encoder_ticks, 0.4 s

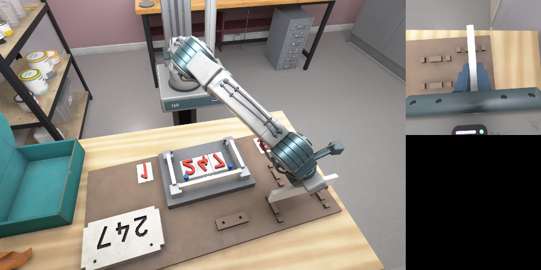R joints 6 62 45 57 -6 59 103, 717 278 140, 1 57 -82, 100 8 6, 12. Torso joints 530. Base. Camera 953 -96 702, -64 13 -76, 20 98 0
2120,2751,2565,2694,1975,2724,3215,12,530,0,0,2048

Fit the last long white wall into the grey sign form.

2290,2631,2626,2957,1995,2652,3193,0,528,0,0,2048
